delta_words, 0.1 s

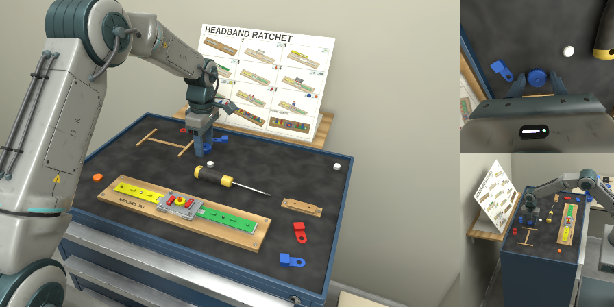R -74 525 791, 0 100 0, -39 0 -92, 51. Base. Camera 538, 0 57 82, 100 0 0

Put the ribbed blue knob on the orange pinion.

R down 2 tipaway 0 close 40 B500500500
